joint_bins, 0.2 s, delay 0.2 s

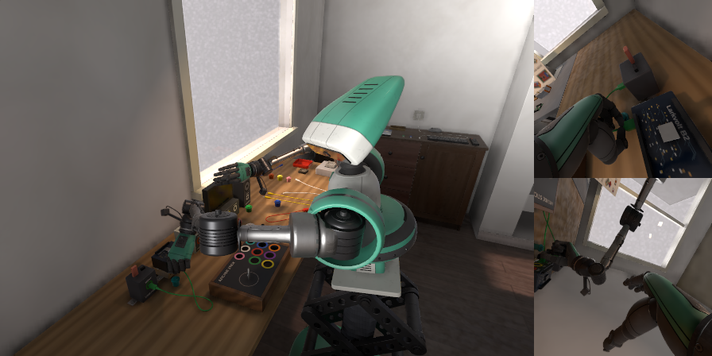R joints 108 66 -109 117 48 23 -30, 542 -59 280, 85 51 -13, -44 83 35, 96, tips 15 -12 123, 21 106 124, 4 106 125, -13 107 122, -28 104 102. L joints 100 22 -109 73 74 -99 148, 582 185 40, 7 -4 -100, 10 -99 4, 0, tips 13 -40 107, 19 -53 109, 7 -44 67, -10 -42 59, -22 -41 54. Torso joints 207. Base. Camera 24 821 746, 31 -86 -41, -94 -34 0

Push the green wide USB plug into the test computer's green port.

128 126 127 124 127 130 130 255 128 128 128 128 128 128 128 128 128 128 128 128 128 128 128 127 127 128 125 128 129 127 0 129 126 126 129 130 126 128 128 128 128 127 127 128 128 128 128 128 128 128
